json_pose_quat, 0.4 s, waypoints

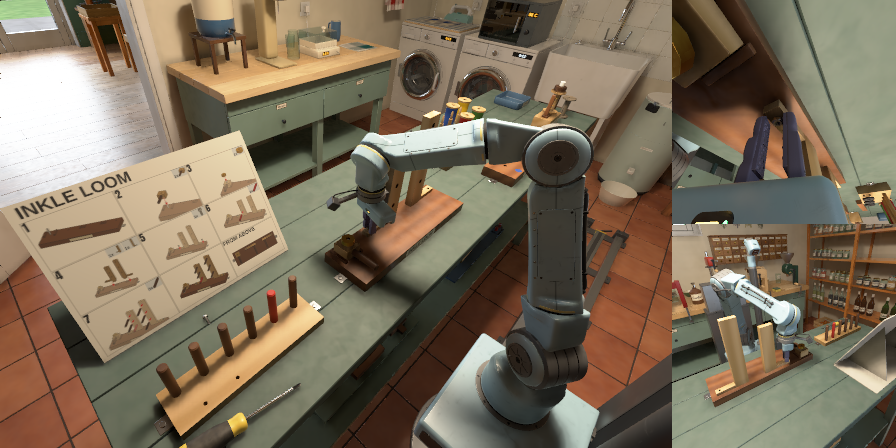R 517 36 54, -1 -4 -100, 96 -29 0, 17. Camera 140 576 601, 51 -57 -65, -72 -70 5
{"arm": {"position": [0.517, 0.036, 0.054], "rotation": [0.015, 0.804, 0.595, -0.017], "gripper": 0.017}}

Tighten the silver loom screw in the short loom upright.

{"arm": {"position": [0.516, 0.042, 0.053], "rotation": [0.008, 0.484, 0.875, -0.024]}}
